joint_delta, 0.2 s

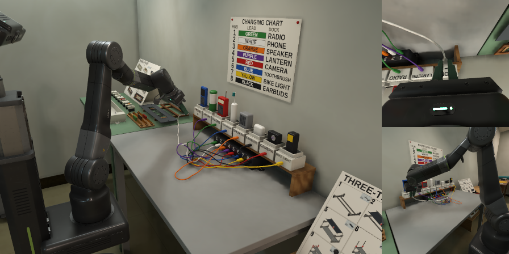R joints -40 28 82 -30 46 56, 601 272 135, 56 1 -83, 0 100 1, 11. Torso joints 279. Base. Camera -68 -1038 610, 44 82 -36, 88 -47 1

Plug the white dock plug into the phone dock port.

R512520480505493486489
